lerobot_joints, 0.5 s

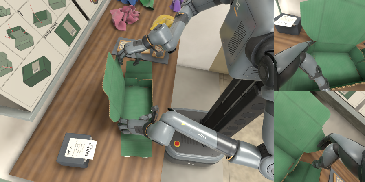R joints 29 42 -61 121 -4 -71 71, 527 -36 148, 26 4 -96, 95 16 26, 52, tips 17 12 124, 27 81 124, 6 80 124, -13 40 67. L joints -18 40 -12 121 50 -47 50, 451 212 49, -2 -73 -68, -94 -22 26, 96, tips 17 37 106, 32 -132 105, 6 -131 107, -20 -131 104. Torso joints 696. Base. Camera 424 581 808, 5 -56 -83, -99 -11 2
{"right_j1.pos": 28.6, "right_j2.pos": 42.0, "right_j3.pos": -61.4, "right_j4.pos": 120.7, "right_j5.pos": -4.0, "right_j6.pos": -71.0, "right_j7.pos": 70.8, "right_grip.pos": 54, "right_thumb_x.pos": 17.0, "right_thumb_y.pos": 12.4, "right_thumb_z.pos": 123.5, "right_index_x.pos": 26.6, "right_index_y.pos": 80.5, "right_index_z.pos": 124.4, "right_middle_x.pos": 5.6, "right_middle_y.pos": 80.3, "right_middle_z.pos": 124.4, "right_ring_x.pos": -13.1, "right_ring_y.pos": 40.5, "right_ring_z.pos": 67.1, "left_j1.pos": -18.2, "left_j2.pos": 40.1, "left_j3.pos": -12.3, "left_j4.pos": 120.6, "left_j5.pos": 49.5, "left_j6.pos": -47.1, "left_j7.pos": 50.0, "left_grip.pos": 100, "left_thumb_x.pos": 16.7, "left_thumb_y.pos": 37.3, "left_thumb_z.pos": 105.8, "left_index_x.pos": 32.0, "left_index_y.pos": -131.8, "left_index_z.pos": 104.8, "left_middle_x.pos": 5.6, "left_middle_y.pos": -131.3, "left_middle_z.pos": 107.2, "left_ring_x.pos": -20.5, "left_ring_y.pos": -130.6, "left_ring_z.pos": 103.7, "t1.pos": 696.4, "forward.pos": 0.0, "left.pos": 0.0, "turn_left.pos": 0.0}

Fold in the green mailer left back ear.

{"right_j1.pos": 24.9, "right_j2.pos": 62.2, "right_j3.pos": -57.3, "right_j4.pos": 137.2, "right_j5.pos": 13.7, "right_j6.pos": -55.4, "right_j7.pos": 57.0, "right_grip.pos": 54, "right_thumb_x.pos": 17.1, "right_thumb_y.pos": 12.1, "right_thumb_z.pos": 123.5, "right_index_x.pos": 26.8, "right_index_y.pos": 80.8, "right_index_z.pos": 124.4, "right_middle_x.pos": 5.6, "right_middle_y.pos": 81.5, "right_middle_z.pos": 124.8, "right_ring_x.pos": -13.1, "right_ring_y.pos": 40.5, "right_ring_z.pos": 67.3, "left_j1.pos": -18.7, "left_j2.pos": 39.4, "left_j3.pos": -12.8, "left_j4.pos": 119.8, "left_j5.pos": 48.7, "left_j6.pos": -45.2, "left_j7.pos": 48.5, "left_grip.pos": 100, "left_thumb_x.pos": 8.0, "left_thumb_y.pos": 34.4, "left_thumb_z.pos": 106.8, "left_index_x.pos": 31.1, "left_index_y.pos": -125.8, "left_index_z.pos": 108.8, "left_middle_x.pos": 5.6, "left_middle_y.pos": -130.9, "left_middle_z.pos": 107.4, "left_ring_x.pos": -20.3, "left_ring_y.pos": -130.6, "left_ring_z.pos": 104.4, "t1.pos": 695.0, "forward.pos": 0.1, "left.pos": 0.0, "turn_left.pos": 0.0}
